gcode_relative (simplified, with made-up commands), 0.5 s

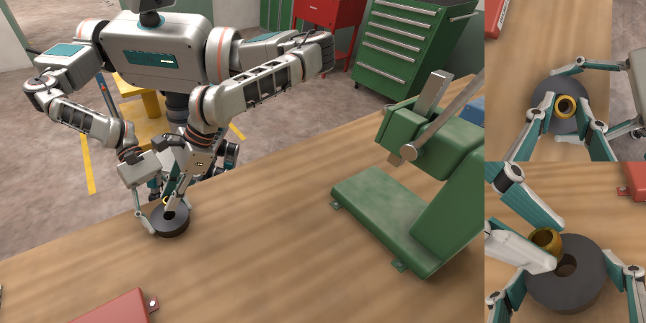R 670 287 880, 43 67 -60, 85 -53 1, 96. L 661 297 947, 34 -39 -86, -75 -66 1, 30. Camera 997 585 1441, -71 -21 -68, -27 96 -1

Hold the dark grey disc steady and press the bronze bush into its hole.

T1 G91 G1 X0.1 Y-0.1 Z0.0 A0.0 B0.0 C0.0 S86.4
T2 G91 G1 X1.9 Y-2.6 Z-6.6 A0.2 B-0.1 C0.3 S0.4
